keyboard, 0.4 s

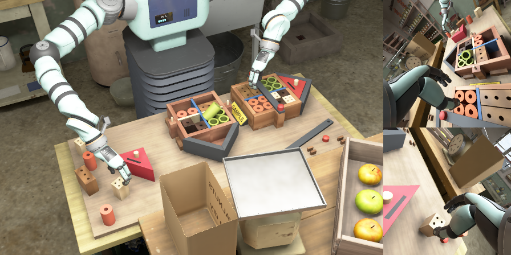R -258 1000 841, 1 100 1, 75 0 -66, 46, tips 13 10 104, 20 69 105, 5 69 105. L 185 928 1181, -1 100 0, 48 0 88, 39, tips 13 -13 105, 20 -65 105, 5 -65 105. Base. Camera 1107, -3 69 72, 100 4 0

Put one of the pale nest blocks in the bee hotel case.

R> a4 f3 s3 L> x1
